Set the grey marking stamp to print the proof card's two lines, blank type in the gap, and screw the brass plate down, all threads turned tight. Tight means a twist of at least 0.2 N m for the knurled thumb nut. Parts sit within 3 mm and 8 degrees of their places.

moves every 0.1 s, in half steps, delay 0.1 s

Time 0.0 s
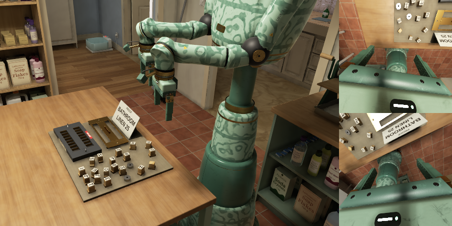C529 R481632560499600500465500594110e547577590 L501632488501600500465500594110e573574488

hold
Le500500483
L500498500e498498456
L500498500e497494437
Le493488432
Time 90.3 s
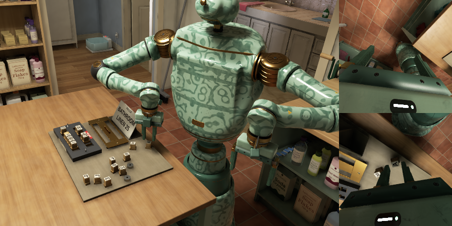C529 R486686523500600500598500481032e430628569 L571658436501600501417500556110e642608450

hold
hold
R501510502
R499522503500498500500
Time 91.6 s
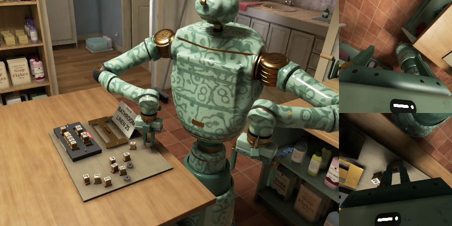C529 R486693524500600500598500482020e432632571 L571658436501600501417500556110e642608450

R500468500
R500454500
R498448501500502500500
R489452500500512500500
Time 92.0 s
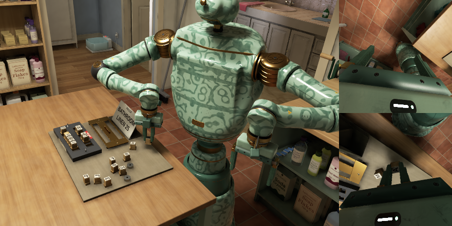C529 R486686524500600500598500482020e430629569 L571658436501600501417500556110e642608450

R476462499500526500500
R452474498500550500500
R428486498500572500500
R411494498500590500500
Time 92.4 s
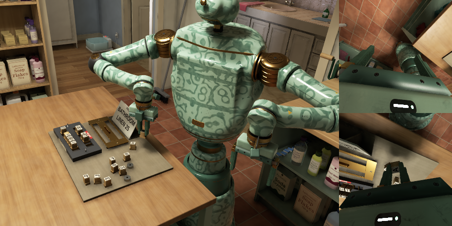C529 R476679523500600500586500448020e426620576 L571658436500600501417500556110e642608450

R405498499500598500500
R402500498501600502500
R400500498501600502500
R400498498501602502500
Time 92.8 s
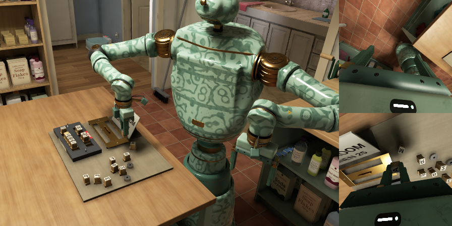C529 R455679523500600500528500404020e424614588 L571658436500600501417500556110e642608450

R402498498500602500500
R402500498500602500500
R404500497501598502500
R409498497501592502500
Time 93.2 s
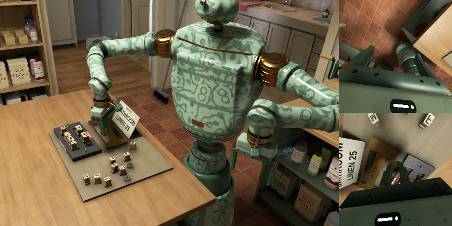C529 R437679523501600500463501407020e424612592 L571658436500600501417500556110e642608450

R418500498499584503500
R444510499499560503500
R466516501501538502500
R486512501501516502500
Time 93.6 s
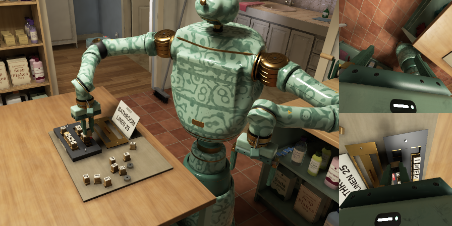C529 R421680522500600500419500441020e424611593 L571658436501600501417500556110e642608450

R496504500
R500500500500500500500
hold
hold
R502500499
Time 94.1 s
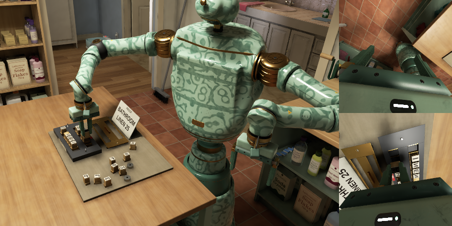C529 R420681522500600500418500443020e424612592 L571658436501600501417500556110e642608450

R504504499
R504514499
R502524499
R500528500
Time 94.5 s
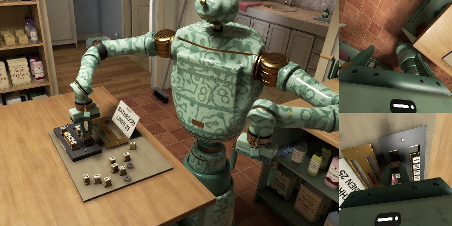C529 R421684522500600500418500443020e424613592 L571658436501600501417500556110e642608450

R501526502
R501526502
R500524500
R500514500
